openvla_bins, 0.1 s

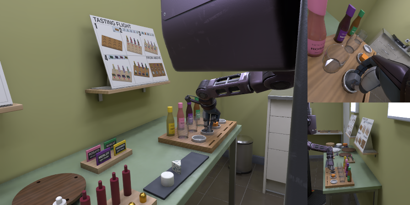R 243 111 886, -4 99 16, 57 -11 81, 18, tips 13 22 104, 20 53 105, 5 53 105, -9 35 47, -18 35 43. Base. Camera 1178, -4 -98 -18

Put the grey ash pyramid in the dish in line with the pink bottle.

128 128 128 128 128 128 10 128 128 128 128 128 128 128 128 128 128 128 128 128 128 128 128 128 128
